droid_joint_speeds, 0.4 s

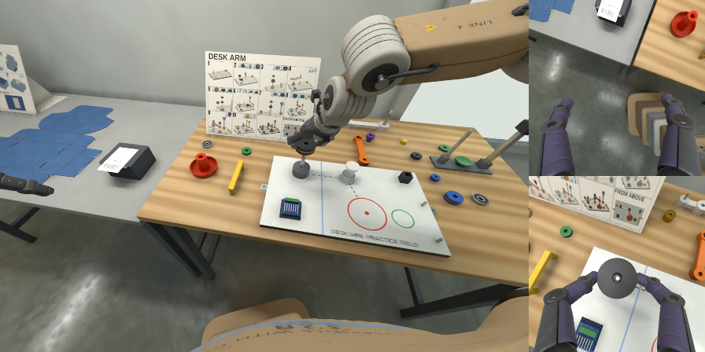R joints 117 30 -112 111 -70 -14 -97, 500 -230 962, 53 -4 -85, -7 -100 0, 50, tips 0 -33 146, 0 33 147. L joints 162 53 -129 125 -78 27 -116, 356 357 1079, 30 0 -96, 0 -100 0, 126, tips 0 75 146, 0 -74 147. Torso joints 455. Base. Head -13 49. Camera 101 -16 1322, 64 -15 -75, -22 -98 0

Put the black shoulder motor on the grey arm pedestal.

[-0.15, -0.01, -0.05, -0.01, 0.08, -0.16, -0.01, 0.72, 0.000, 0.000, 0.000, 0.000, 0.000, 0.000, 0.00, 0.00, 0.00, 0.00, 0.00, 0.00, 0.00, 0.00, 0.000, 0.000, 0.000, 0.000, 0.000, 0.000, 0.000, 0.000, 0.000, 0.000, 0.00, 0.00]
